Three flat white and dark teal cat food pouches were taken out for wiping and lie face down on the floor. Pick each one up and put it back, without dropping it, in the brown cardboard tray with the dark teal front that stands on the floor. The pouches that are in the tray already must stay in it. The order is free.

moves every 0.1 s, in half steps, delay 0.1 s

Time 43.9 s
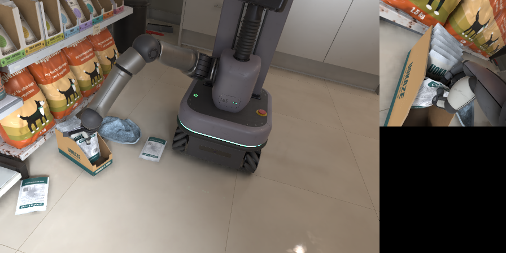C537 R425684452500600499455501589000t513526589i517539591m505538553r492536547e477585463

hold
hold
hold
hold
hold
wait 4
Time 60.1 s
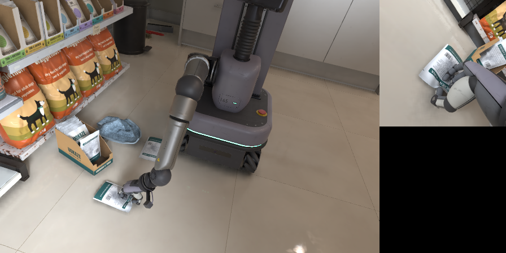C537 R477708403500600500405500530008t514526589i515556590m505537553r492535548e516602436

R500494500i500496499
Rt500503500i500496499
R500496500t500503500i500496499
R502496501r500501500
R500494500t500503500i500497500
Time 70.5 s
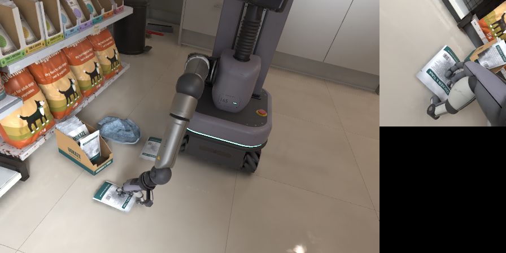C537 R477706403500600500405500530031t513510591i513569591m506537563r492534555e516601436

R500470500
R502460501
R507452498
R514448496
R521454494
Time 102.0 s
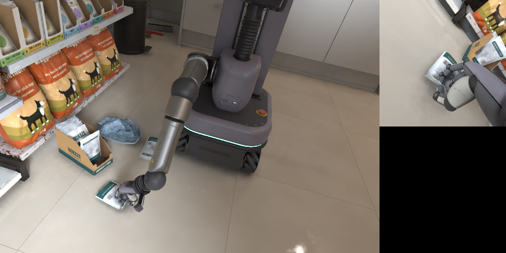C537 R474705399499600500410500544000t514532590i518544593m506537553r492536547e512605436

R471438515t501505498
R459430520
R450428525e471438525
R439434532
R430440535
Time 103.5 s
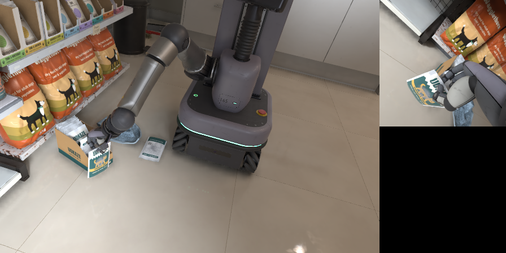C537 R444664421500600500411500546000t515531589i516544593m506537553r492536547e499571455

R463430592502506501500
R467442582
R475454563500504500500
R482466545
R491478526
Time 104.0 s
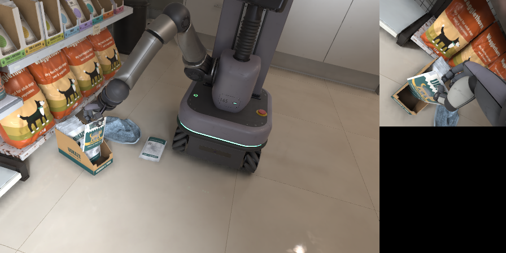C537 R437651438499600500413500548000t514532590i516544593m506537553r492536547e498559469

hold
hold
hold
hold
hold
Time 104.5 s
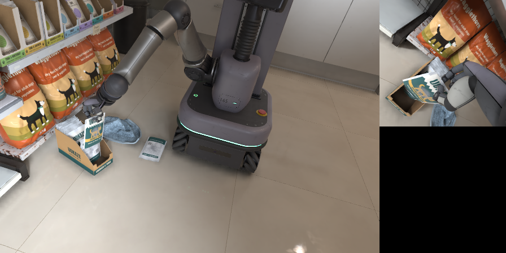C537 R437649441499600500413500549000t514532590i516544593m506537553r492536547e498557471

hold
hold
hold
hold
hold
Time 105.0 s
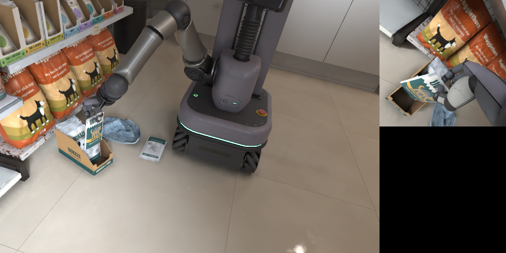C537 R437649441499600500413499549000t514531590i516544593m506537553r492536547e498557471

hold
hold
hold
hold
hold
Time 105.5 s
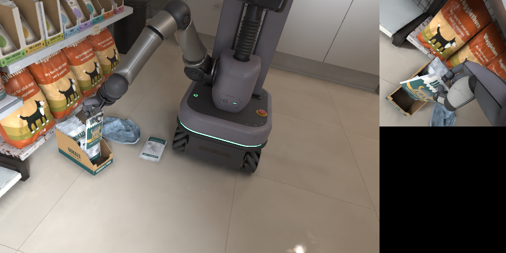C537 R437649440499600500413499549000t514531590i516544593m506537553r492536547e499557471

hold
hold
hold
hold
hold
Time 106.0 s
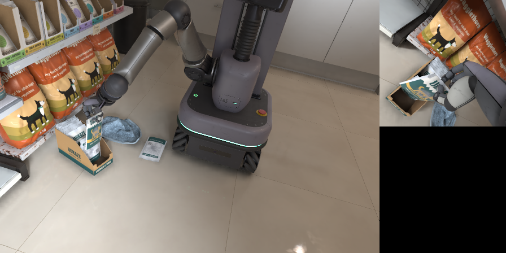C537 R437649440499600500413499549000t514531590i516544593m506537553r492536547e498557471

hold
hold
hold
hold
hold
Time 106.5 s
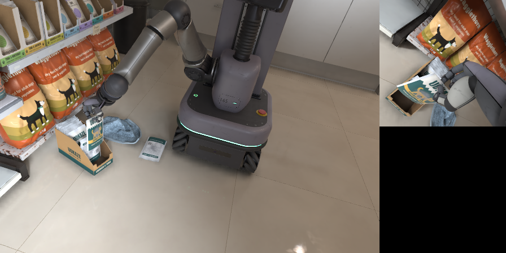C537 R437649440499600500413499549000t514531590i516544592m506537553r492536547e498557471

hold
hold
hold
hold
hold
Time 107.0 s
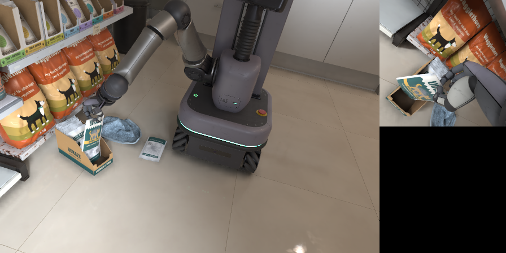C537 R437649440499600500413499549000t514529591i516543591m506537553r492536547e498557471

Rt502508496
hold
hold
hold
hold
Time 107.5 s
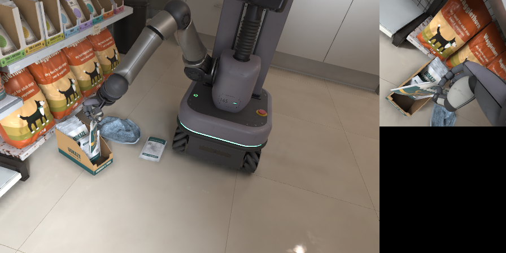C537 R437649440499600500413499549000t514528592i517541589m506537553r492536547e498557471

Rt501509495
hold
Rt504510495i500497500
R500500503500496500500i500498501
R500504506500490500500
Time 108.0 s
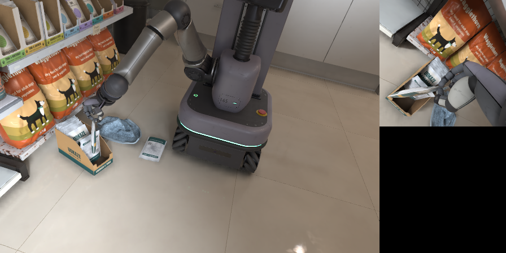C537 R437649440499600500413499549000t511528593i517540589m506537553r492536547e498557471

R498510509500480500500
R498516512500474500500
R497524513500468500500
R500530513501466498500e495500506
R501532514501468498500i501494497
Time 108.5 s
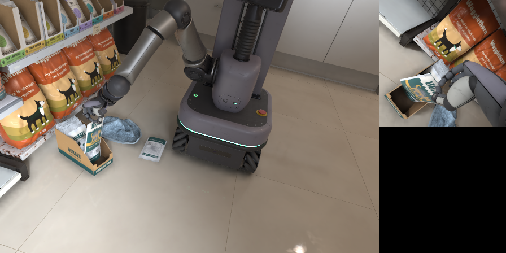C537 R436653442500600500406500534000t516528593i516542591m506537553r492536547e499557472

R502534513500472500500
R504534514500480500500
R505534515500488500500
R507534514500498500500
R507534511500506500500
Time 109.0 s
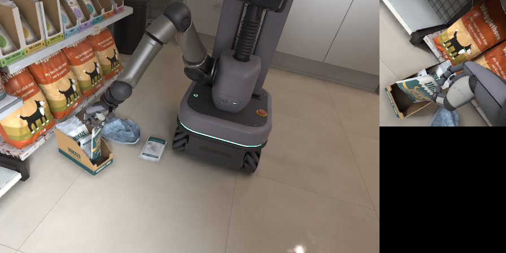C537 R437660445500600501402500519000t516528593i518541591m506537553r492536547e499558470

R505536507500516500500
R503534503500524500500
R500532500500532500500
R498532499500538500500e473530482
R497532497500542500500e470532485
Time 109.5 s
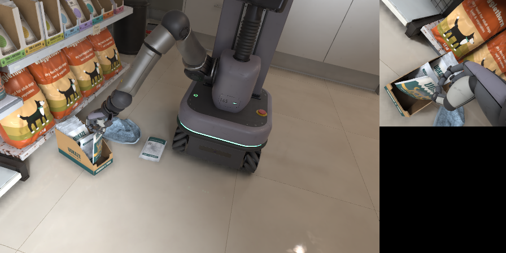C537 R437668446500600501405500533000t516528593i518541591m506537553r492536547e499563463

R497532497500540500500e470534485
R495532496500534500500e475534484
R494534498500526500500e479534482
R490536499500518500500e480536480
R487538502e480536483
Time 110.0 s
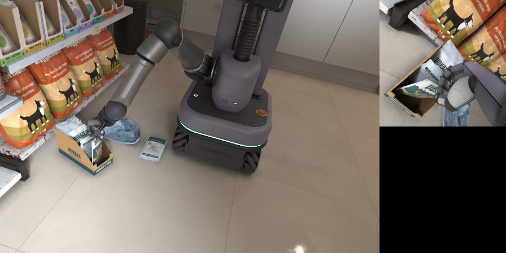C537 R436676446501600501417500556000t513530592i518542592m506537553r492536547e492572459

R480534504e481532489
R477532509e480530493
R469528515e476528498
R462524520499498502500e475524502
R462518520t507504500
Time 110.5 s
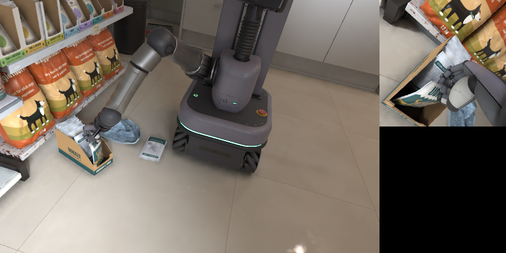C537 R431682447501600500418500557000t508536587i518542593m506537553r492536547e489577458

R465514520
R473508516
R478506513
hold
Rt503500503
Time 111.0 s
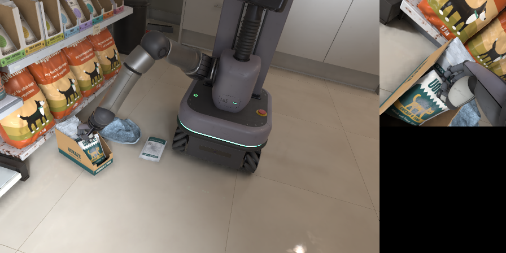C537 R425685451500600500418500557000t512539585i518543594m506537553r492536547e484580459

R499498502
hold
hold
hold
Rt501497505
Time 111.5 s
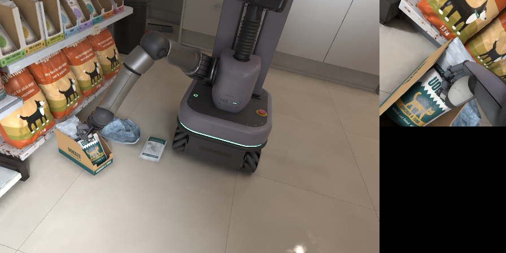C537 R425685451500600500418500557000t514541584i518544594m506537553r492536547e484581459

hold
hold
hold
hold
hold
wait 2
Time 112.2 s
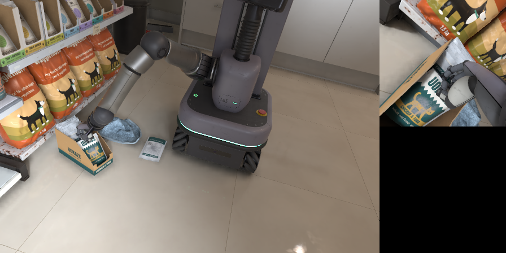C537 R425685451500600500418500557000t514540584i518544595m506537553r492536547e484580459

hold
Ri500492493
hold
hold
hold
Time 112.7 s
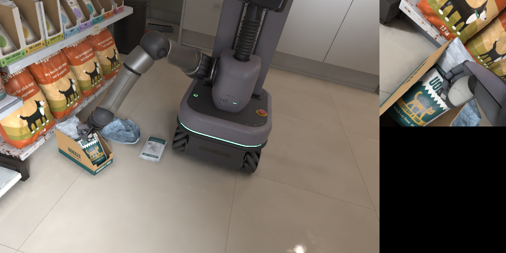C537 R425685451500600500418500557000t513541582i516543594m506537553r492536547e484580459

hold
hold
hold
hold
hold
hold
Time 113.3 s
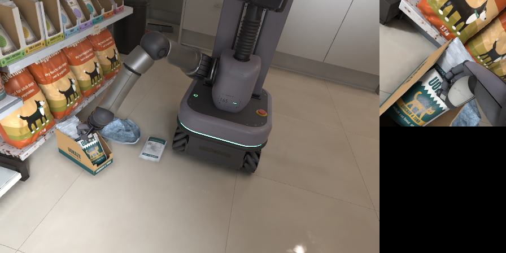C537 R425685451500600500418500557000t513540584i516544594m506537553r492536547e484580459

hold
hold
hold
hold
hold
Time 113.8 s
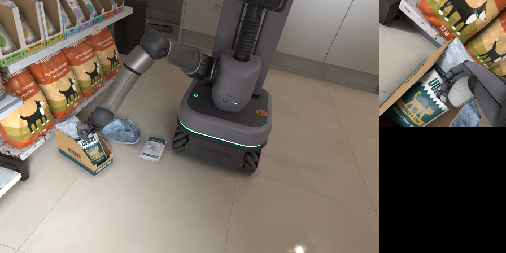C537 R425685451500600500418500557000t512538586i516544594m506537553r492536547e484580459

hold
hold
hold
hold
hold
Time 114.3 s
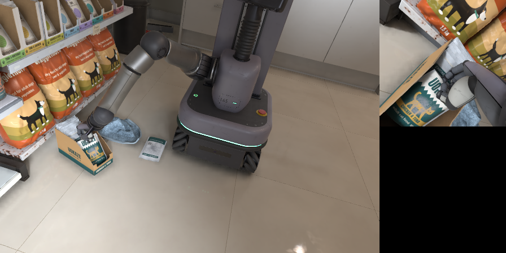C537 R425685451500600500418500557000t512538586i516544594m506537553r492536547e484580459

hold
hold
hold
hold
hold
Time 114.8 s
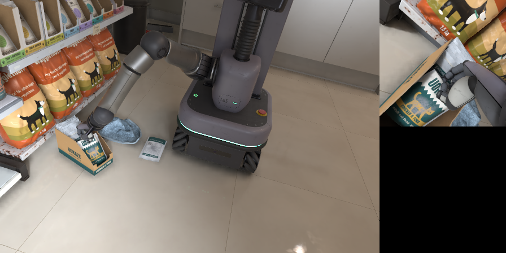C537 R425685451500600500418500557000t512538586i516544594m506537553r492536547e484580459

hold
hold
hold
hold
hold
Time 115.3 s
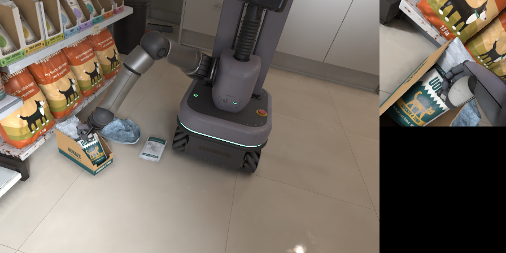C537 R425685451500600500418500557000t513541583i516544594m506537553r492536547e484580459

hold
hold
hold
hold
hold
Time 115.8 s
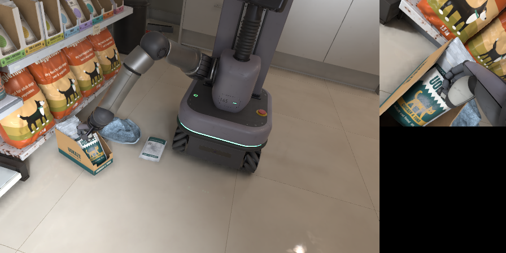C537 R425685451500600500418500557000t514542582i516543594m506537553r492536547e484581459

hold
hold
hold
hold
Rt504501502
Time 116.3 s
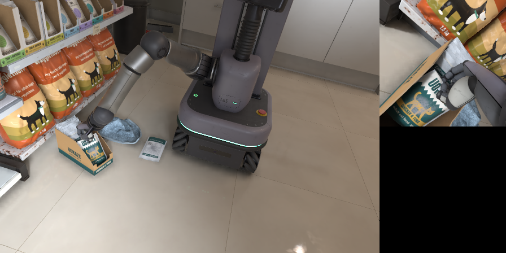C537 R424685451500600500418500557000t511537586i516544594m506537553r492536547e484580459

hold
hold
hold
hold
Rt502493506i500500497m500500502r500499501
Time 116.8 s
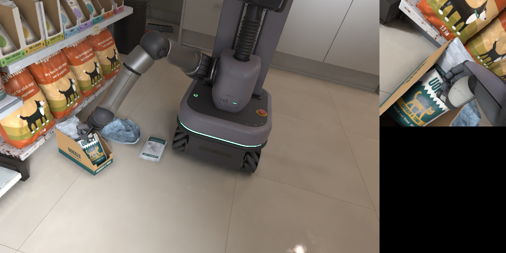C537 R425685451500600500418500557000t512539585i516544594m506537553r492536547e484580459

Rt501481508i498514499m500500505r500498505
Rt500475506i498520498r500498506
Rt499474504i498523498m499500505
Rt499481500m499500505r500500504
Rt500491499
